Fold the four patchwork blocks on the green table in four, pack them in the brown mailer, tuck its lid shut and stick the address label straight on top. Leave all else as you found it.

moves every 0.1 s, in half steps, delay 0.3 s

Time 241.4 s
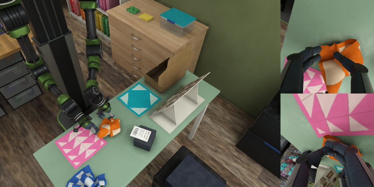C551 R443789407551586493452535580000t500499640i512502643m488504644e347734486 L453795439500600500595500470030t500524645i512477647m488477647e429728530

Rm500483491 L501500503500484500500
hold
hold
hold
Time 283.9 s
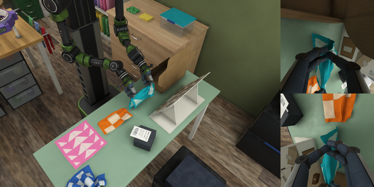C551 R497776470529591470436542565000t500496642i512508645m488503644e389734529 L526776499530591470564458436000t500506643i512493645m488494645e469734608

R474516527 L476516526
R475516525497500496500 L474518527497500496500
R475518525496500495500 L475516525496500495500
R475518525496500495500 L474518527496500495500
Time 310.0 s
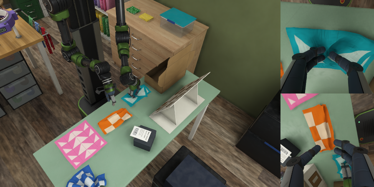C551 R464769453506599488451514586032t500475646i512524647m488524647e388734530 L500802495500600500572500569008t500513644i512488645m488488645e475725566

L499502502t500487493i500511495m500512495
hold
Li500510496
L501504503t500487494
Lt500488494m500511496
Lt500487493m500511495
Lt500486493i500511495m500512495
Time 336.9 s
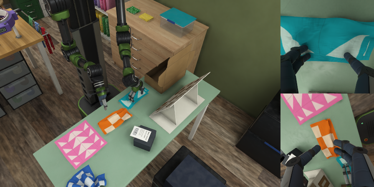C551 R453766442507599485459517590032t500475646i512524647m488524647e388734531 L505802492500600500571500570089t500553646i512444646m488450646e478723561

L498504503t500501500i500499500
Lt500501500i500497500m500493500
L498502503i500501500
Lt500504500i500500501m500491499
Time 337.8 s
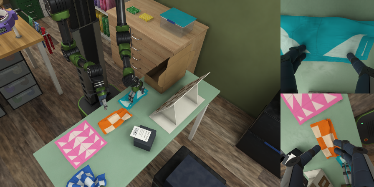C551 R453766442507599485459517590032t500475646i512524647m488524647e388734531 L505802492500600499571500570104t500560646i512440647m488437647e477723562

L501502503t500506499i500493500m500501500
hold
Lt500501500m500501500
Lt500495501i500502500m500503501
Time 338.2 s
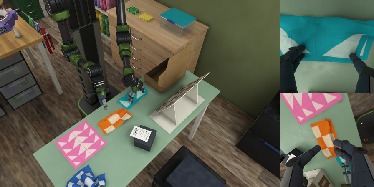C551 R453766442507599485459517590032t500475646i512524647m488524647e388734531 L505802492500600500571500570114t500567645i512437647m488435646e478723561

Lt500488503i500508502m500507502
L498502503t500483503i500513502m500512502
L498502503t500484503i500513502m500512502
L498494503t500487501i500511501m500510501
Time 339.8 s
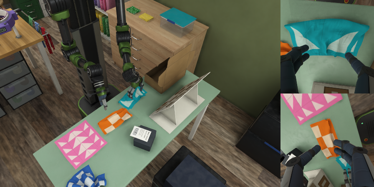C551 R453766442507599485459517590032t500475646i512524647m488524647e388734531 L502792491496600496570506571089t500554646i512447647m488448647e477725566

L487490495496498503500t500496500
L487492495t500490500i500508500m500508500
L485492494498498503500t500495500i500504500m500504500
L485494494498498503500t500499500i500501500m500501500
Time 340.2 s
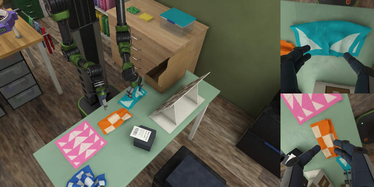C551 R453766442507599485459517590032t500475646i512524647m488524647e388734532 L501791490494600494570508571080t500549646i512452647m488452647e477725566

L486494492496498503500t500494500i500506500m500505500
L484494491496498503500t500499500i500501500m500501500
L484494491t500491499i500507500m500507500
L483494490497498501500t500497500i500504500m500504500
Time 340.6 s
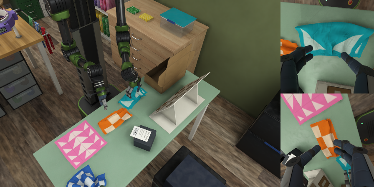C551 R453766442507599485459517590032t500475646i512524647m488524647e388734532 L498790489493600493569510572070t500544646i512457647m488457647e476725565

L483494490499498502500t500493499i500506499m500506499
L483496490498498503500t500499500i500501500m500501500
L483496490498498503500t500496500i500503500m500503500
L484496489496498503500t500490498i500508499m500508499
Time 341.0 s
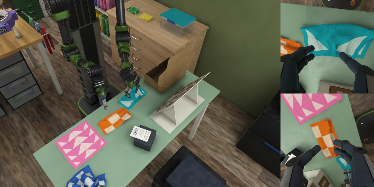C551 R453766442507599485459517590032t500475646i512524647m488524647e388734532 L496789487492599491568512572059t500537645i512462647m488461647e476725564

L482496488496498503500t500496500i500505500m500505500
L480496487496498503500t500498500i500504500m500505500
L480496487496498503500t500497500i500502500m500503500
L480498487t500500501i500500501m500500501
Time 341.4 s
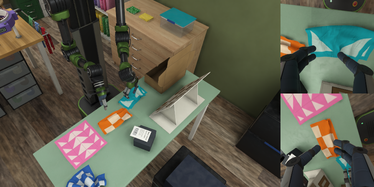C551 R453766442507599485459517590032t500475646i512524647m488524647e388734531 L493789485491599490567513573050t500532645i512466646m488466646e475724563

L481498489496498503500t500498500i500501500m500502500
L483498490t500492498i500507499m500507499
L486498492t500498500i500505500m500504500
Lt500494499i500505499m500505499
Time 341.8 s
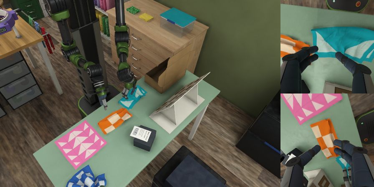C551 R453766442507599485459517590032t500475646i512524647m488524647e388734532 L490788483490599488566515574041t500528645i512470646m488470646e475723562

L495498497t500503502i500500501m500500501
hold
hold
hold
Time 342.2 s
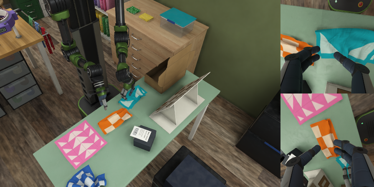C551 R453766442507599485459517590032t500475646i512524647m488524647e388734532 L488788481489599487565517574033t500525644i512474646m488475646e474723561

R509500509501498498500 L507496508500506500500i500501500
R518504517502496497500t500501500i500498500m500499500 L515492515499514497500t500499500m500501500
R531508526503494495500i500499500 L527490522499524493500i500502500m500502500
R542510535506492494500 L535488528499532490500i500501500m500501500
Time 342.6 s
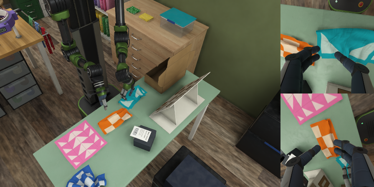C551 R453766442507599485459517590032t500475646i512524647m488524647e388734532 L487788480489599487565517574036t500527646i512474647m488474647e474723560

R548512541506490494500t500504499i500496499m500497499 L538488530499538490500t500495498i500503499m500504499
R550514542507488492500t500503500i500498500m500497500 L540488531499540490500t500497500i500503500m500503500
R551516540507488492500t500504499i500496499m500497499 L540490531499540490500t500495499i500504499m500504499
R549518539507490492500t500502500i500498500m500498500 L539492529498540487500t500499500i500502500m500502500
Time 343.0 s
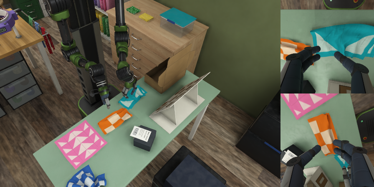C551 R458768446510599487457516589030t500476646i512523647m488523647e388734532 L491787483491599488575515565034t500526646i512475647m488475647e474724564

R548520538507490492500t500503499i500497499m500498499 L537494528498540487500t500497499i500502499m500503499
R548522538507490492500t500501500i500499500m500498500 L536496525498540487500t500492498i500506499m500506499
R548522536507490492500t500502500i500498500 L535496524499540490500t500499500i500501500m500501500
R548524536506490494500t500501501 L533498523499540490500t500494498i500505499m500505499
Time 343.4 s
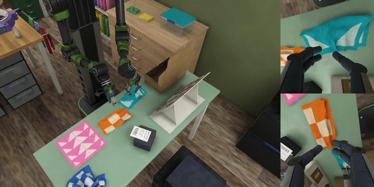C551 R466770452514599491452515586023t500480645i512519646m488520646e388734531 L498785488494599489588511546026t500522645i512479646m488479646e474727571

R548524536506490494500t500501500 L532498520497540489500t500501501i500499501m500500501
R550526537506492494500t500505498i500495499m500496499 L532500520494540490500t500496499i500503499m500504499
R553526541506494494500t500501500i500499500m500499500 L533502519492540489500t500502501i500499500m500500501
R555528540505494496500t500504499i500497499m500497499 L533504519490540490500t500496499i500504499m500504499
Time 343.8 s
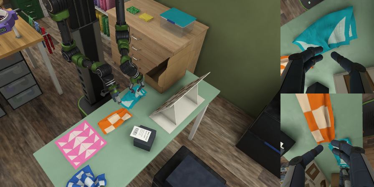C551 R474774458518598495448514584020t500482645i512517646m488519646e389734530 L504785491497599490596506526017t500516644i512482645m488483646e474730577

R557530541505494496500t500499501i500500501m500501501 L534506517489540491500t500502501i500499501m500499500
R556532538505494496500t500503499i500497499m500497499 L534510517489540491500t500496499i500503500m500503499
R554536539506496494500t500499501i500501501m500501501 L535512515489540491500t500502501i500498501m500499501
R550538537506496494500t500504499i500497499m500497499 L533516514489538491500t500496499i500503499m500504499
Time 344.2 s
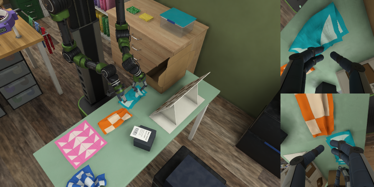C551 R482779464521598499445512582014t500485644i512515646m488516646e390734529 L509785494500599486600501504014t500515644i512484645m488485646e474732585

R544538532506496494500t500499501i500500501m500501501 L529518514489538491500t500502502i500501501m500499501
R538540526505494496500t500503499i500497499m500497499 L524520511489538491500t500498500i500502500m500502500
R528544520505494496500t500498501i500501501m500501501 L517524510489540491500t500501501i500500501m500499501
R517546514505496496500t500503499i500497499m500497499 L515528506489538491500t500496498i500503499m500503499
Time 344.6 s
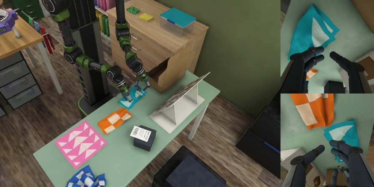C551 R491785470523597502443512581012t500486644i512513646m488515646e393734527 L515788496500598481598496482011t500514644i512484645m488487646e473733592

R510548508504498497500t500498501i500501501m500499501 L507536504491528495500t500490496i500507497m500508497
R503548504t500501500i500498500m500499500 L503542502495516497500t500499500i500501500m500501500
R501544503t500498501i500502501m500500501 L499544502t500498500i500502500m500502500
R499538502 L498540503t500507503i500497502m500495502
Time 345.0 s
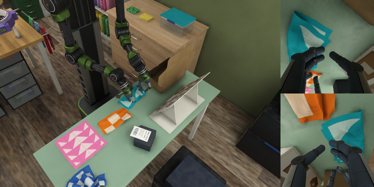C551 R496792473525597506441511580010t500487644i512512646m488514646e396734525 L518792497500597475592491462009t500513644i512486646m488488646e472734598

Ri500502500 L499528502
R497512501
hold
hold
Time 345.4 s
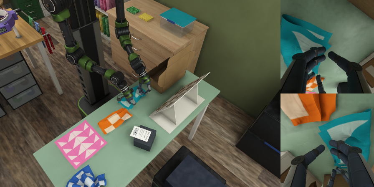C551 R496799473525597507441510580012t500485645i512513647m488514647e397734525 L518799497499597474590489458007t500512644i512488646m488489646e472734599

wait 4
R499500502 L499500502
R499502502 L499502502
R499504502
R499504502
R500504500
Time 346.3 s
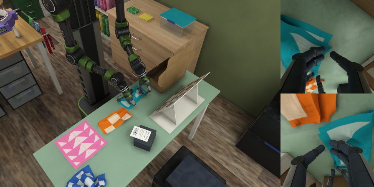C551 R496800473525597506441510580012t500485645i512514646m488514647e397734525 L518800497499596474590489458012t500515645i512487646m488486646e472734599

L499502502
hold
R499502502 L499504502
hold
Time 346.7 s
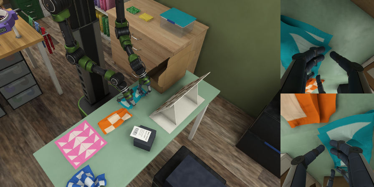C551 R496801473525597506441510580012t500485645i512514646m488514647e397734525 L518800497499596474590489458012t500515645i512487646m488486646e472734599

R499504502
hold
L497502501
hold
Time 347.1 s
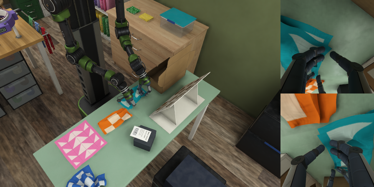C551 R496801473525597506441510580012t500485645i512514646m488514647e397734525 L518801497499596474590489458012t500515645i512487646m488486646e472734599

Ri500501501 L501502503
L507500508
L511502513i500499501
L514502517
R496502503i500501502 L514502517
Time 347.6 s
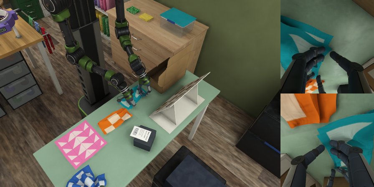C551 R496801473525597506441510580012t500485645i512513646m488514647e397734525 L518801497499596474590489458011t500515645i512487646m488486646e472734599

Ri500502502 L514502517i500498501
L515502518
L515502518i500497501
L515502518
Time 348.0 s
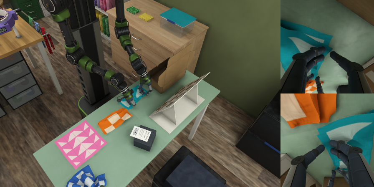C551 R496801473525597506441510580012t500485645i512513646m488514647e397734525 L520801499499596474590489458011t500515645i512488646m488486646e472734600

Ri500503501 L515502518
R496504503 L515502518i500496502
Ri500504501 L514502517
R500504504 L513502518
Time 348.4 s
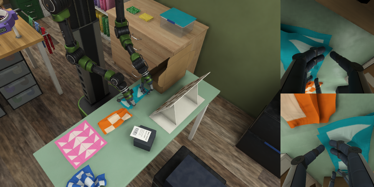C551 R496801473525597506441510580011t500485645i512513647m488514647e397734525 L523801502499596474590489458011t500515645i512487646m488486646e472734601

R504502509 L514502519
R508502511i500505502 L514502519
R510502515 L514502519
R512504516i500505502 L514502519
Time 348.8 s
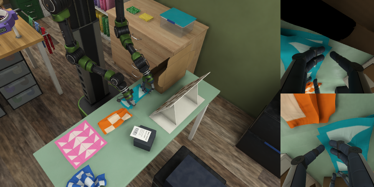C551 R496801473525597506441510580011t500485645i512512646m488514647e397734525 L525801504499596474590489458012t500515645i512486646m488486646e471734602

R514504517i500505502 L516502520i500497501
R510504515 L514502517
hold
hold
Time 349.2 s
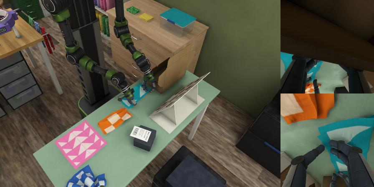C551 R498801475525597506441510580012t500485645i512513646m488514647e398734525 L527801507499596474590489458012t500515645i512486647m488486646e471734603

Ri500506502
hold
Li500499501
hold
R495504504 L501502498500502500500
R490502506 L503502495500504500500i500500501
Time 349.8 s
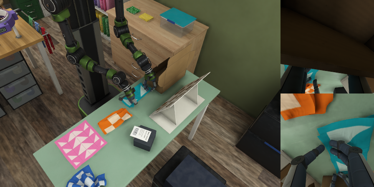C551 R499801476525597506441510580012t500485645i512513646m488514647e398734525 L528801508499596474590489458013t500515645i512485647m488486646e471734604

R482502511501502498500i500507503 L505502487500506500500
R474504513501504498500 L506502481500508500500
R471504516501504498500 L505502475500508500500i500501500
R470504517501504498500 L506502473501510498500
R471504518501504498500 L504502472498510499500
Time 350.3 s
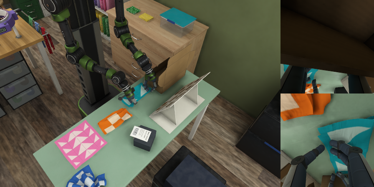C551 R498801477526596506441511580012t500485645i512514647m488514647e397734525 L529801507498596474589490456012t500515645i512485647m488486646e471734603

R470504520503506499500i500506502 L503500470498510499500
R472504521503506499500 L503500470498510499500
R472504521501506498500 L501500469500510500500i500499500
R474504522501504498500 L500500468500510500500
